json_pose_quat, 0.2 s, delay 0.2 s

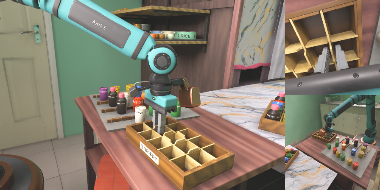R 660 -383 41, 0 0 -100, -6 100 0, 16. Camera 332 -891 347, 44 84 -31, 89 -46 2
{"arm": {"position": [0.660, -0.383, 0.041], "rotation": [0.000, 0.030, -1.000, -0.002], "gripper": 0.016}}

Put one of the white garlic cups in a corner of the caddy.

{"arm": {"position": [0.659, -0.359, 0.107], "rotation": [-0.001, -0.023, -1.000, 0.000], "gripper": 0.054}}
